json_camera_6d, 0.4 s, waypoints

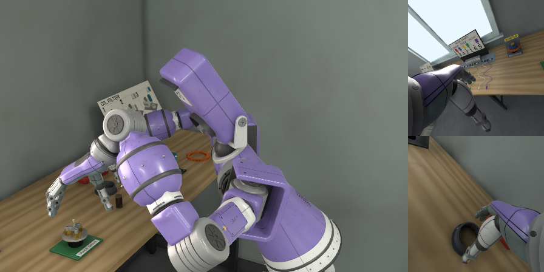R -390 173 1991, -1 93 36, -99 -5 11, 92, tips 15 -6 125, 24 100 125, 6 100 125, -10 40 66. L -271 156 1121, -1 93 36, 100 -1 7, 96, tips 15 12 123, 21 -106 124, 4 -106 125, -13 -107 122. Base. Camera 933, 1 -93 -36
{"right": {"position": [-0.390, 0.173, 1.991], "rotation": [-0.121, 0.355, -0.927, -0.993, -0.051, 0.110], "gripper": 0.092, "thumb": [0.015, -0.006, 0.125], "index": [0.024, 0.100, 0.125], "middle": [0.006, 0.100, 0.125], "ring": [-0.010, 0.040, 0.066]}, "left": {"position": [-0.271, 0.156, 1.121], "rotation": [-0.068, -0.362, 0.929, 0.998, -0.012, 0.069], "gripper": 0.096, "thumb": [0.015, 0.012, 0.123], "index": [0.021, -0.106, 0.124], "middle": [0.004, -0.106, 0.125], "ring": [-0.013, -0.107, 0.122]}, "base": [0.000, 0.000, 0.000]}

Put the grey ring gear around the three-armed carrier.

{"right": {"position": [-0.390, 0.194, 1.997], "rotation": [-0.120, 0.355, -0.927, -0.993, -0.051, 0.109], "gripper": 0.092, "thumb": [0.015, -0.006, 0.125], "index": [0.024, 0.100, 0.126], "middle": [0.006, 0.101, 0.125], "ring": [-0.010, 0.041, 0.065]}, "left": {"position": [-0.271, 0.156, 1.122], "rotation": [-0.068, -0.363, 0.929, 0.998, -0.012, 0.069], "gripper": 0.096, "thumb": [0.015, 0.012, 0.123], "index": [0.021, -0.106, 0.124], "middle": [0.004, -0.106, 0.125], "ring": [-0.013, -0.107, 0.122]}, "base": [0.000, 0.000, 0.000]}
